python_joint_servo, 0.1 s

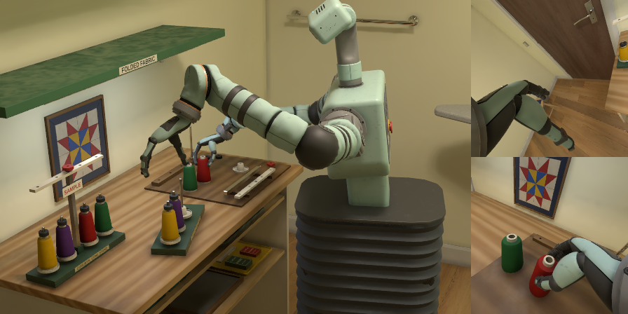R joints 25 57 -18 93 77 -54 54, 557 -326 77, 10 49 -86, 98 -19 0, 32, tips 13 17 104, 18 61 105, 3 62 105. L joints -9 103 42 104 114 -115 97, 409 522 394, 0 0 -100, -71 -71 0, 81, tips 13 10 103, 18 -89 104, 3 -90 105. Torso joints 244. Base. Camera -64 1917 948, 21 -92 -34, -98 -21 -3
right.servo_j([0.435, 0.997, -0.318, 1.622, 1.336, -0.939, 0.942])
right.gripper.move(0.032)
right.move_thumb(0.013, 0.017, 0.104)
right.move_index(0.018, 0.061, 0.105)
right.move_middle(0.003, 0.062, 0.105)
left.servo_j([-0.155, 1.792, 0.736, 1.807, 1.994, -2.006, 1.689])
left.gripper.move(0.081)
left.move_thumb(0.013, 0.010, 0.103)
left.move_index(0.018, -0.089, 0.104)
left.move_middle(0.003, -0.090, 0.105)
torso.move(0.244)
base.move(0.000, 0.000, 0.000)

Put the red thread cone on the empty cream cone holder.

right.servo_j([0.451, 1.024, -0.313, 1.652, 1.363, -0.972, 0.972])
right.gripper.move(0.017)
right.move_thumb(0.013, 0.030, 0.102)
right.move_index(0.017, 0.052, 0.103)
right.move_middle(0.004, 0.057, 0.103)
